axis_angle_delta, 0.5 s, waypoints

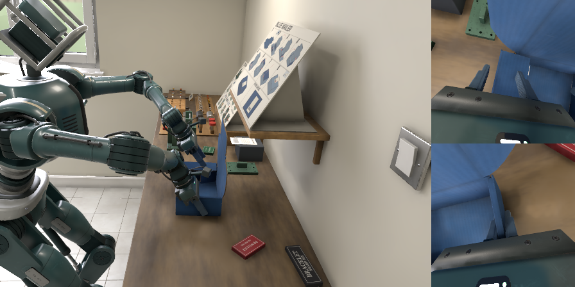R 537 -132 821, 51 -4 -86, -9 -100 -1, 9. L 558 111 888, 57 1 -82, -7 -100 -6, 57. Base. Camera 390 -1093 1487, 16 90 -40, 99 -15 7

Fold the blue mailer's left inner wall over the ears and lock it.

right position: -0.1 -0.1 -1.2; rotation: 0.24 -0.97 -0.07 0.3; gripper: 0.9
left position: 0.2 1.4 -1.2; rotation: -0.99 0.14 -0.05 9.3; gripper: 7.4
base: 0.0 0.0 0.0
